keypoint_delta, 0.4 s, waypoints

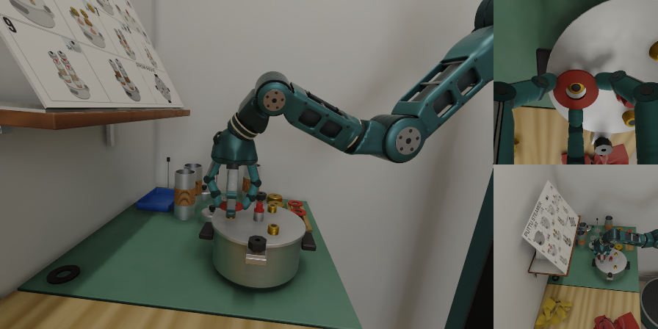R -17 206 502, 0 100 0, 88 0 -47, 44, tips 0 -32 153, 28 16 153, -23 14 152. Base. Camera 341, 2 22 97, 100 -7 0

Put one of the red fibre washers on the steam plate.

R500514499512501494487501507t500500499i499500499m500500500 B500500500
